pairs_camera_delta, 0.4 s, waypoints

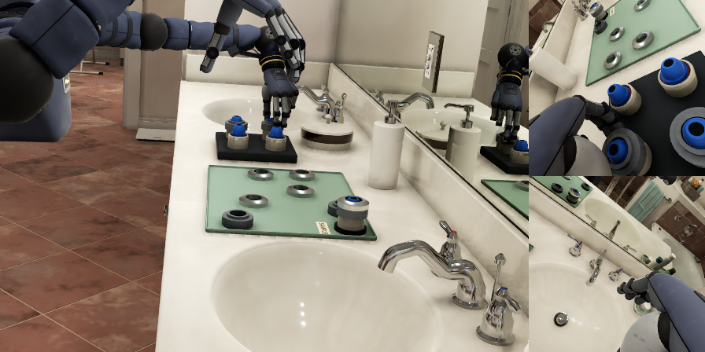R -19 -147 1026, -8 95 29, 100 8 2, 96, tips 15 -12 123, 21 106 124, 4 106 125, -13 107 122, -28 104 102. L 22 -135 1914, -7 95 29, -39 -29 87, 50, tips 16 -13 124, 24 -78 125, 6 -78 125, -10 -43 56, -22 -42 51. Base. Camera 497, 8 -95 -29

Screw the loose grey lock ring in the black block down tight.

R: position x=+0 y=+0 z=+0 | L: position x=+0 y=+0 z=+0 rotation rx=-0.2 ry=+3.7 rz=+1.9 grip=-15 thumb thumb_x=-1 thumb_y=-14 thumb_z=-2 index index_x=-1 index_y=+8 index_z=-1 middle middle_x=+0 middle_y=+8 middle_z=-2 ring ring_x=+0 ring_y=+0 ring_z=+0 little little_x=+0 little_y=+0 little_z=+0 | base forward=+0 left=+0 turn_left=+0.0
